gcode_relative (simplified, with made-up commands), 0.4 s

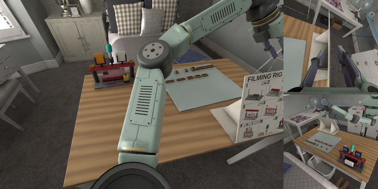R 533 -602 325, -38 -64 -67, -87 -1 49, 36. Base. Head -12 46. Camera 235 -16 531, 68 -14 -72, -20 -98 0

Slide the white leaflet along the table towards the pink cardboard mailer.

G91 G1 X-11.1 Y-34.2 Z-36.7
M100 (base) -0.3 0.3 0.0
